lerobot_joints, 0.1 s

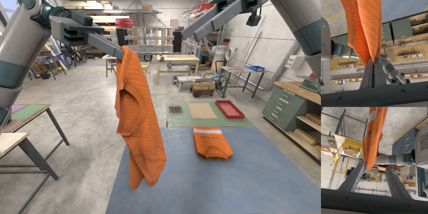R joints 107 35 -56 80 142 -91 -35, 526 -83 1672, -24 81 -53, -96 -28 -1, 62. L joints 92 40 -44 96 137 -82 -28, 507 92 1617, -21 -88 -42, 97 -22 -2, 3. Torso joints 930. Base. Head 0 31. Camera 148 1 1678, 85 0 -53, 0 -100 0
{"right_j1.pos": 107.1, "right_j2.pos": 35.1, "right_j3.pos": -55.8, "right_j4.pos": 80.3, "right_j5.pos": 141.9, "right_j6.pos": -90.7, "right_j7.pos": -34.6, "right_grip.pos": 49, "left_j1.pos": 91.8, "left_j2.pos": 40.2, "left_j3.pos": -43.8, "left_j4.pos": 95.8, "left_j5.pos": 137.4, "left_j6.pos": -81.7, "left_j7.pos": -27.6, "left_grip.pos": 2, "t1.pos": 930.4, "forward.pos": 0.0, "left.pos": 0.0, "turn_left.pos": 0.0, "pan.pos": 0.0, "tilt.pos": 31.5}

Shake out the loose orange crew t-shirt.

{"right_j1.pos": 102.9, "right_j2.pos": 41.7, "right_j3.pos": -55.8, "right_j4.pos": 87.8, "right_j5.pos": 142.0, "right_j6.pos": -85.5, "right_j7.pos": -34.5, "right_grip.pos": 49, "left_j1.pos": 99.1, "left_j2.pos": 40.3, "left_j3.pos": -47.3, "left_j4.pos": 93.5, "left_j5.pos": 135.1, "left_j6.pos": -85.3, "left_j7.pos": -22.7, "left_grip.pos": 0, "t1.pos": 931.2, "forward.pos": 0.0, "left.pos": -0.1, "turn_left.pos": 0.0, "pan.pos": 0.0, "tilt.pos": 31.6}
